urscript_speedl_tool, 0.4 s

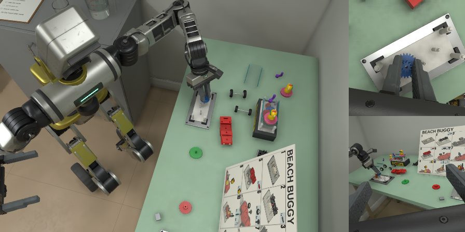R -351 650 226, 95 7 29, 30 -4 -95, 110. L 112 904 639, 20 93 -29, -82 0 -57, 16. Base. Camera 961, -1 85 52, 100 1 0

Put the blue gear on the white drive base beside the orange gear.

speedl(in_tool([0.000, 0.000, 0.000, 0.00, 0.00, 0.00]), a=5) # right
rq_move(0) # right
speedl(in_tool([-0.004, 0.000, 0.013, 0.00, 0.00, 0.00]), a=5) # left
rq_move(255) # left
set_base([0.000, 0.000, 0.000])
